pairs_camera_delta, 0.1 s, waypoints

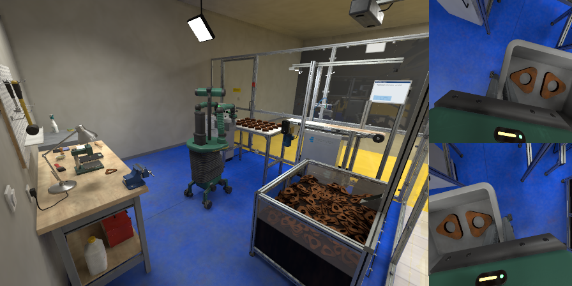R 270 -269 2588, 10 88 46, 75 24 -62, 13. L 55 -332 2766, 12 89 44, 75 21 -63, 13. Base. Camera 1647, 0 -94 -33

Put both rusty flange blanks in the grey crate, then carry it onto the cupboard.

R: position x=+1 y=-2 z=-2 rotation rx=-0.4 ry=-0.4 rz=-0.9 grip=-13 | L: position x=+0 y=-4 z=-1 rotation rx=+0.5 ry=-0.4 rz=+0.1 grip=-13 | base forward=+1 left=+1 turn_left=+0.1
